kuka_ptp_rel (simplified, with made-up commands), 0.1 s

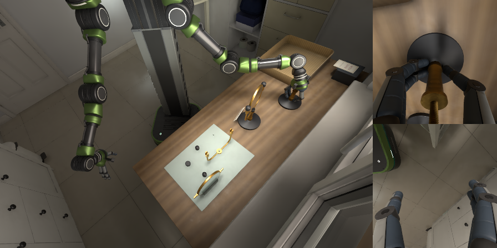R joints -1 51 24 0 -115 1, 646 -212 -9, 0 0 -100, 100 0 0, 126, tips 0 -75 146, 12 74 147, -12 74 147. L joints 87 34 64 31 -73 127, 166 846 41, -1 -1 -100, 81 59 -2, 27, tips 0 23 145, 12 -20 146, -12 -21 146. Torso joints 566. Base. Camera 948 405 946, -53 -17 -83, -11 98 -13

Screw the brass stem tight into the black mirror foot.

R: PTP_REL {A1 -0.01, A2 -0.05, A3 0.11, A4 0.00, A5 -0.06, A6 0.01}
L: PTP_REL {A1 -1.20, A2 -0.76, A3 1.30, A4 -7.25, A5 2.26, A6 11.88}
L: GRIP(24.9)
L: SET_thumb({thumb_x 0.0, thumb_y -1.0, thumb_z 1.0})
L: SET_index({index_x 0.0, index_y 1.9, index_z 1.0})
L: SET_middle({middle_x 0.0, middle_y 2.1, middle_z 1.0})
